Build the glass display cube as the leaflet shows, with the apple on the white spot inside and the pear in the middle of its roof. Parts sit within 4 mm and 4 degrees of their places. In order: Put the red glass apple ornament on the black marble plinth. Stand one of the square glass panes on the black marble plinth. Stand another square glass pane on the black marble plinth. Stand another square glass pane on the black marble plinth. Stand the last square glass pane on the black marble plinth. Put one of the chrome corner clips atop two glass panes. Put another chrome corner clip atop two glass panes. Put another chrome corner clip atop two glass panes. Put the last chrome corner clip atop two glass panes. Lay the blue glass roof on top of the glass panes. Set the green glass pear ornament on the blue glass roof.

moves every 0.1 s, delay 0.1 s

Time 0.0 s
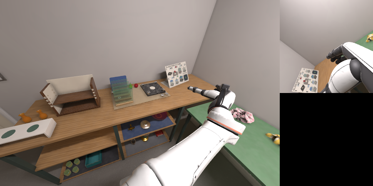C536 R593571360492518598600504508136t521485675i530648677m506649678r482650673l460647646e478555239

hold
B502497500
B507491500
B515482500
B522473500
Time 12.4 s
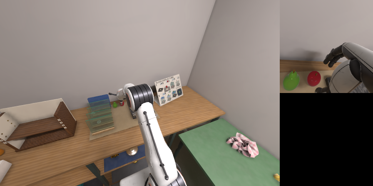C536 R454672452483596521519483597082t521515677i533618678m509618678r486557594l469555585e501560327

R490524507
R494521505
R496516503
R499508501
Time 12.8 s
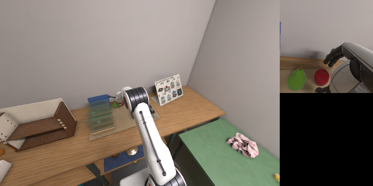C536 R450682454483596520519483597082t521515677i533618678m509618678r486557594l469555585e497568332

hold
R501498500
hold
hold
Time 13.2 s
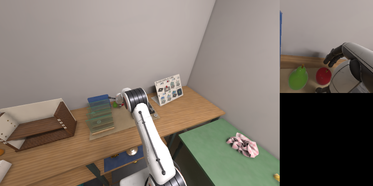C536 R449685455483596521519483597082t521515677i533618678m509618678r486557594l469555585e497569333

hold
Rt500505500i500495500m500495500
hold
Rt500505500i500495500m500495500
Rt500504500i500495500m500495500
Rt500504500i500495500m500495500
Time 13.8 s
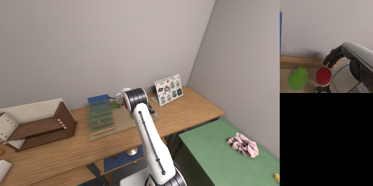C536 R449685455483596521519483597072t521519677i533613678m509613678r486557594l469555585e497570333

Rt500504500i500495500m500495500
Rt500504500i500495500m500495500
Rt500504500i500495500m500495500
Rt500504500i500495500m500495500
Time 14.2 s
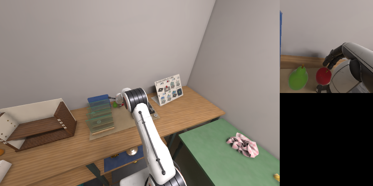C536 R449685455483596521519483597063t522523677i533608678m509608678r486557594l469555585e497570333

Rt500504500i500495500m500495500
Rt500504500i500495500m500495500
Rt500499500i500495500m500495500
Rt500499500i500495500m500495500
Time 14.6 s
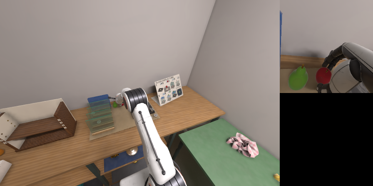C536 R449685455483596521519483597052t522528677i533600678m509601678r486557594l469555585e496570333

Ri500499500m500499500
Rt500508499i500498499m500498499r500500499l501500499
Rt501515498i500495499m500495498r500500496l501501496
Rt501520497i499492498m500492497
Rt501517497r500500496l501501496
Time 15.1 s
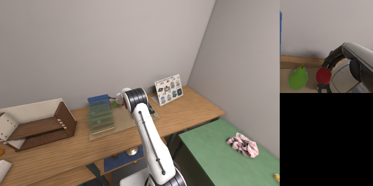C536 R449685455483596521519483597048t522529676i534598678m509598678r486557593l470556583e497570333

Rt501518497i499490498m500490497r500500496l501501496
Rr500500496
R503492499r500501496l500501497
R505481498500501500500r500501496l500501497
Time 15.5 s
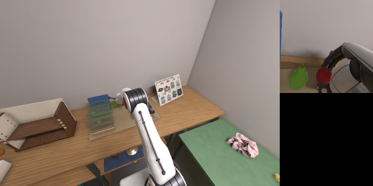C536 R449685455483596521519483597046t522530677i534597678m509598678r486557587l470557578e496570333

R515471496500502500500
R529468492500504500500r499501496l500501497
R541471489500505500500
R547473488499506500500
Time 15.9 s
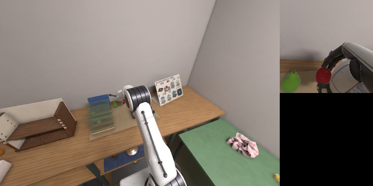C536 R455675453484596522522482596046t521529677i534597678m509597678r486558583l470558575e500563329

R550479488499507500500r500502498l500501498
R552486487499507500500
R551496487499507500500
R552503487499507500500m499491497r499502499
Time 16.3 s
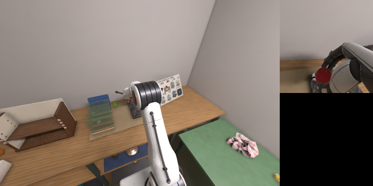C536 R473667450485596523531482594046t521529677i534597678m509597678r486559580l469559573e509553321

R551510487499507499500
R547512488500506499500
R537514490500505499500
R523515493499504500500
